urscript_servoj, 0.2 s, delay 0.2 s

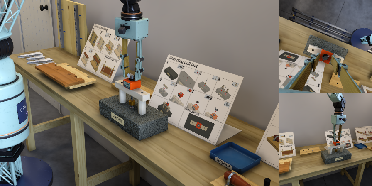R joints 18 29 97 0 54 107, 752 -238 240, 0 0 -100, -82 57 0, 53. Torso joints 45. Base. Camera 877 -1684 766, -6 92 -39, 100 7 1
servoj([0.3175, 0.5040, 1.7006, -0.0014, 0.9340, 1.8635])
rq_move(178)
set_torso([0.045])
set_base([0.000, 0.000, 0.0000])

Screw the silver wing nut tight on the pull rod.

servoj([0.3178, 0.5037, 1.7019, 0.0011, 0.9323, 1.1925])
set_base([0.000, 0.000, 0.0001])
